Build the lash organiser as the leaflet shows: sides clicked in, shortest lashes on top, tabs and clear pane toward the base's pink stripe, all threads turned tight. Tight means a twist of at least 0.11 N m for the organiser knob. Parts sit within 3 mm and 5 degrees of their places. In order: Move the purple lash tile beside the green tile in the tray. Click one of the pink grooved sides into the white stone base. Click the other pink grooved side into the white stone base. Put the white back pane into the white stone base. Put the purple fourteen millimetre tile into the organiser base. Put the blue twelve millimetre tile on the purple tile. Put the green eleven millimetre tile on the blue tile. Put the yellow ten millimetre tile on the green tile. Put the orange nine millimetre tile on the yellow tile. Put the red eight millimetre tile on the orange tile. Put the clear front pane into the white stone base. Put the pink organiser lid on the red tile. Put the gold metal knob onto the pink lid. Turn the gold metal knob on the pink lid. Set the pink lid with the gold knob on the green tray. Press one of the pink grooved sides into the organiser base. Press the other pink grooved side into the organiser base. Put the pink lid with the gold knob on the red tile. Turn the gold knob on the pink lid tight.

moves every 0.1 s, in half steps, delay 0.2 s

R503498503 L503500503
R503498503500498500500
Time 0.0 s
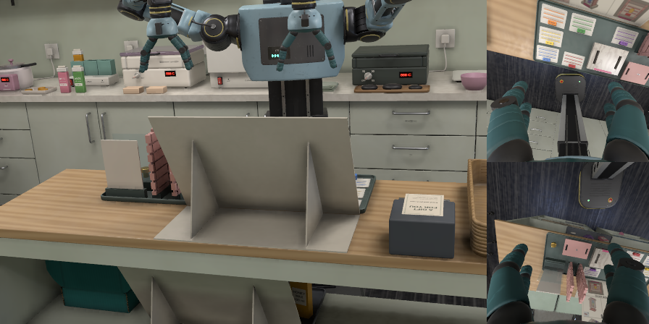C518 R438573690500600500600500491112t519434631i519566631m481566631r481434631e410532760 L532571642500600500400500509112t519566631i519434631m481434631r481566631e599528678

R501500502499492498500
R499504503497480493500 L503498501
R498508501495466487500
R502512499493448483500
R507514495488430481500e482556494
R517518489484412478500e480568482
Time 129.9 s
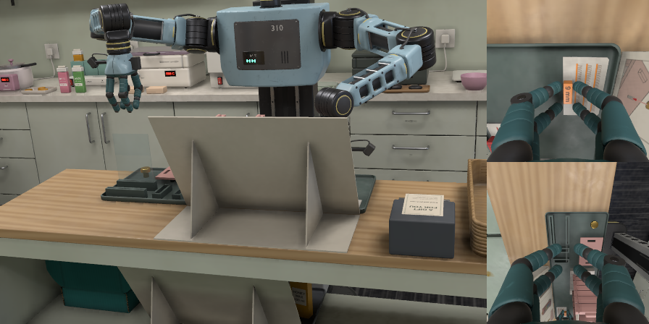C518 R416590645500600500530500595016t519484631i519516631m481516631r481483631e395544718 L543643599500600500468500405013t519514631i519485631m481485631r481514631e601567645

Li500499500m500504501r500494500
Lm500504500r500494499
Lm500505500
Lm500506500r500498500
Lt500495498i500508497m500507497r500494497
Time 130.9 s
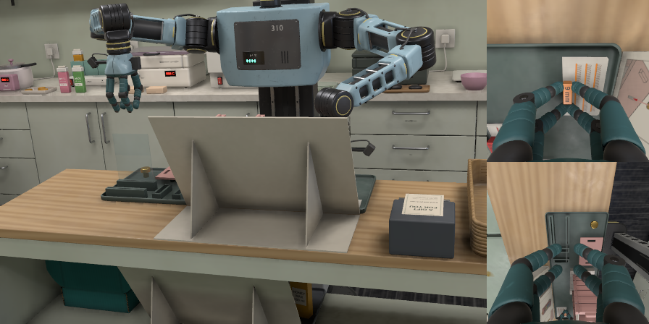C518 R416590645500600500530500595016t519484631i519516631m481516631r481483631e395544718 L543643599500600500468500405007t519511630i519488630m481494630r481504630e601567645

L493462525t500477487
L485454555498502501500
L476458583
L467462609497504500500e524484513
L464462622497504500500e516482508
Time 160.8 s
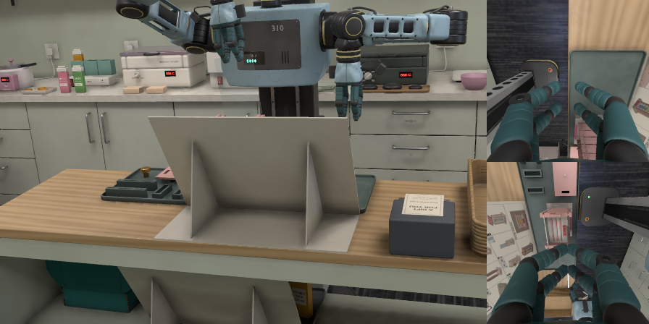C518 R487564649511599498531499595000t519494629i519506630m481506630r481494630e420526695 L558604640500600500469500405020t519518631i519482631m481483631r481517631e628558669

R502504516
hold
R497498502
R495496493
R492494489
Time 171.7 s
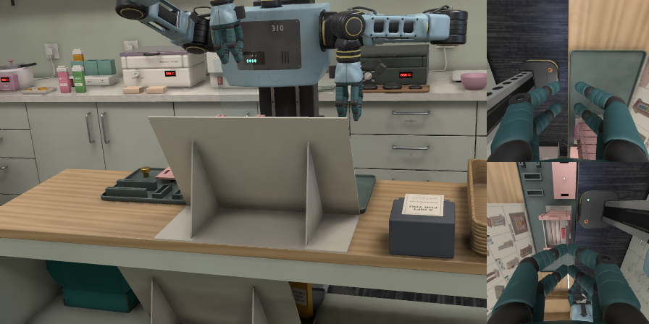C518 R486565650508600499530499595000t519494630i519506630m481506630r481494630e421526695 L558604640500600500469500405020t519518631i519482631m481483631r481517631e628558669

hold
hold
hold
R498504501501502502500e504494502
R500502500
R500502500501504502500
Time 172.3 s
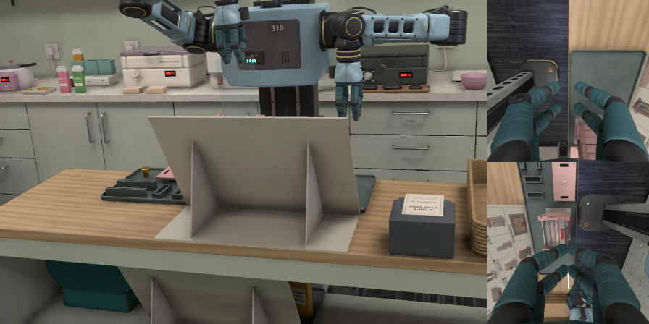C518 R487565650505600500530499595000t519494630i519506630m481506630r481494630e423525694 L558604640500600500469500405020t519518631i519482631m481483631r481517631e628558669

R500502500501506502500i500461467m500461464
hold
R498502501501506502500
hold
hold
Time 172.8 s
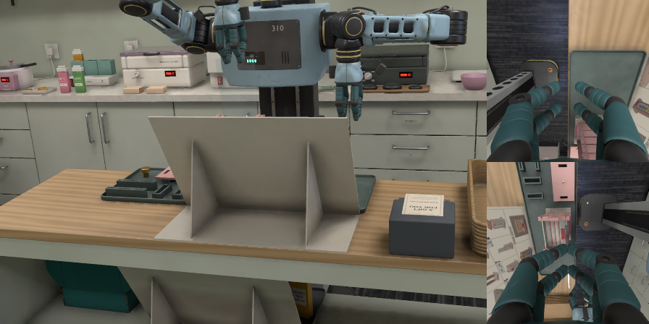C518 R487565650505600500533498595000t519493630i519505630m481506630r481494630e423524694 L558604640500600500469500405020t519518631i519482631m481483631r481517631e628558669

hold
hold
hold
hold
R502502503500498503500
R506506501501496504500
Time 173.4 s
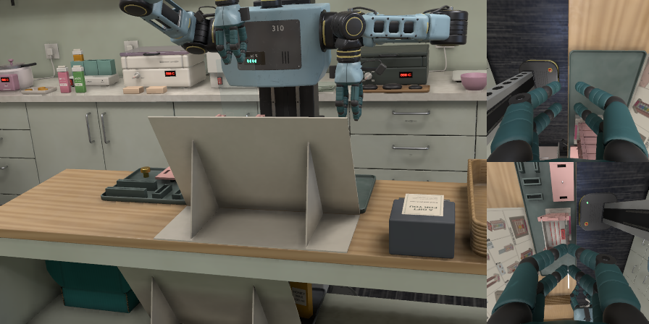C518 R487565650505600500534498594000t519494630i519506630m481506630r481494630e423524694 L558604640500600500469500405020t519518631i519482631m481483631r481517631e628558669

R510510500502496506500
R512510499
R508508501501498504500
hold
hold
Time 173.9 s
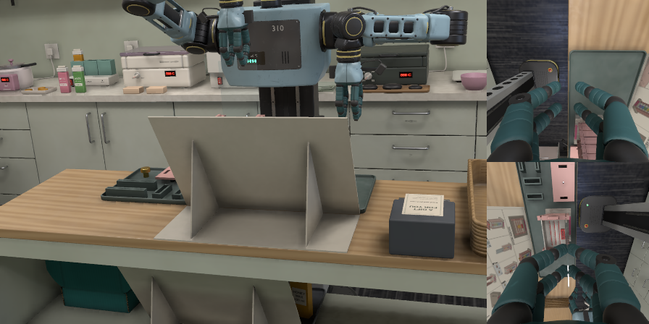C518 R489567649501600501532499595000t519494630i519506630m481506630r481494630e426524692 L558604640500600500469500405020t519518631i519482631m481483631r481517631e628558669

hold
R500510503
R498524501
R498540501
R497554500
R497566500497500500500
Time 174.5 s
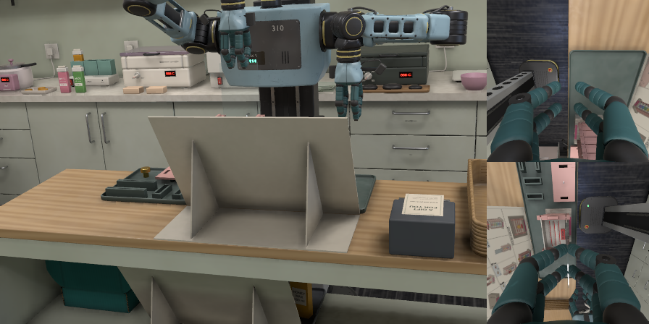C518 R489570649501600501532499595000t519494629i519506630m481506630r481494630e426525691 L558604640500600500469500405020t519518631i519482631m481483631r481517631e628558669

R497576500
R498582501
R500584503
R500578503
R500572503
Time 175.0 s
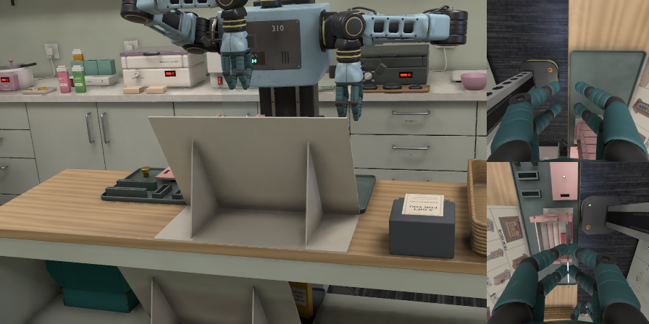C518 R489585648501600500532499595000t519494630i519506630m481506630r481494630e424531689 L558604640500600500469500405020t519518631i519482631m481483631r481517631e628558669

R500560503
R500550503
R500538503
R497528502
R498516501
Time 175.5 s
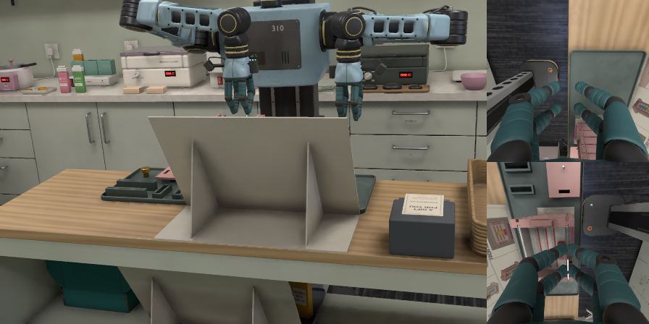C518 R489600648501600500532499595000t519494630i519506630m481506630r481494630e423537687 L558604640500600500469500405020t519518631i519482631m481483631r481517631e628558669

hold
hold
L498500501
hold
hold
Rt500513493i500477486m500476484r500523486
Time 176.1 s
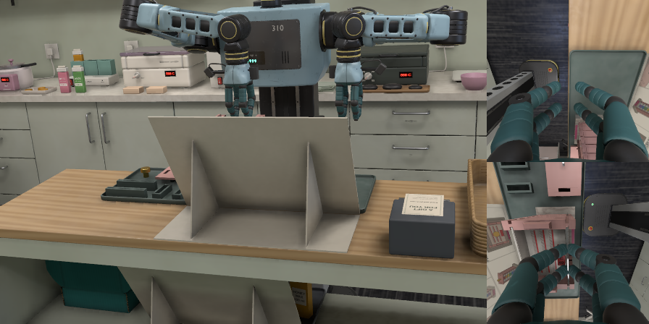C518 R489602648501600500532500595000t519494629i519506630m481506630r481494630e423537687 L558604640500600500469500405020t519518631i519482631m481483631r481517631e628558669

Rt500501500i500501500m500499500r500500501
Rt500498500i500502500m500502500r500498500
Rt500496500i500504500m500504500r500495500
Rt500492500i500507499m500506499r500491500
R498506504t500490501i500508499m500507500r500489501
Rt500489502i500506500r500488502
Rt500489503m500503501r500488503
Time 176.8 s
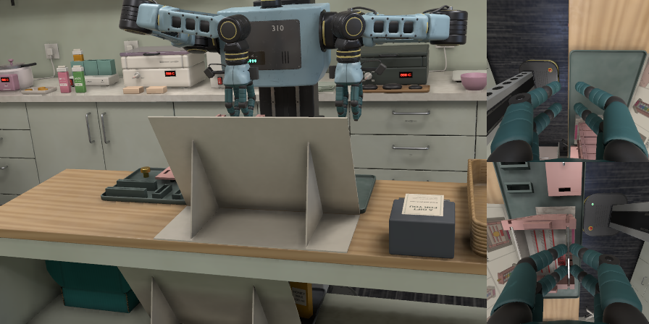C518 R489602648501600500532500595006t519490629i519512631m481512630r481491629e423537687 L558604640500600500469500405020t519518631i519482631m481483631r481517631e628558669

Rr500493502
Rt500500501i500495499m500495499r500503500
Rt500507498i500487495m500487495r500513496
Rt500512496i500479491m500479491r500521492
Rt500511496r500517492
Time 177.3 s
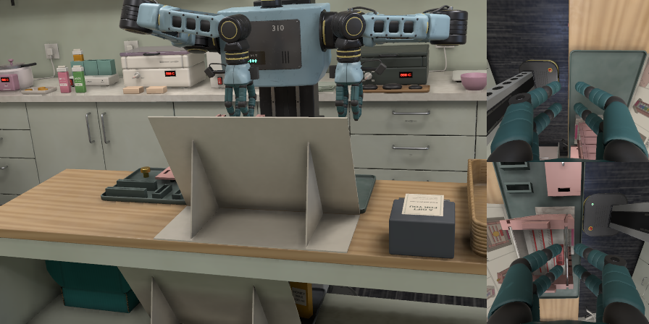C518 R489602648501600499532500595014t519485630i519515630m481514630r481486630e423537687 L558604640500600500469500405020t519518631i519482631m481483631r481517631e628558669

Rt500493504i500509504m500509504r500490504
R498492504t500477505i500525504m500524504r500475504
R497476502t500461503i500542502m500541502r500459502
R486466500t500447498i500543500m500543500r500445496
R468462500t500460496i500535499m500536499r500460497
